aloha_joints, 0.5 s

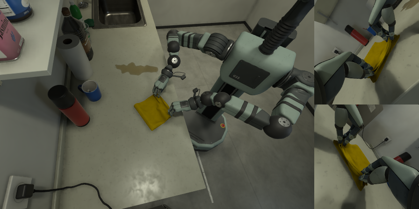R joints 145 118 49 144 61 33 -72, 401 -346 31, 35 0 -94, 94 -1 35, 0, tips 13 31 106, 19 42 106, 3 42 107, -11 38 102. L joints 91 -3 85 96 38 42 -57, 446 -235 31, 26 -29 -92, -62 68 -38, 0, tips 12 -32 106, 18 -43 106, 3 -43 107, -10 -38 103. Torso joints 693. Camera 822 -136 755, -44 -22 -87, -55 83 7
[1.588, -0.059, 1.476, 1.674, 0.658, 0.735, -1.002, 0.00, 0.012, -0.032, 0.106, 0.018, -0.043, 0.106, 0.003, -0.043, 0.107, -0.010, -0.038, 0.103, 2.530, 2.054, 0.855, 2.521, 1.057, 0.583, -1.264, 0.00, 0.013, 0.031, 0.106, 0.019, 0.042, 0.106, 0.003, 0.042, 0.107, -0.011, 0.038, 0.102, 0.693]

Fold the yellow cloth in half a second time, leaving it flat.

[1.577, -0.061, 1.462, 1.682, 0.651, 0.749, -1.002, 0.22, 0.013, -0.023, 0.104, 0.018, -0.056, 0.105, 0.003, -0.056, 0.106, -0.011, -0.054, 0.102, 2.820, 2.262, 0.779, 2.521, 1.335, 0.582, -1.317, 0.22, 0.013, 0.023, 0.104, 0.018, 0.056, 0.105, 0.003, 0.055, 0.106, -0.011, 0.054, 0.102, 0.693]
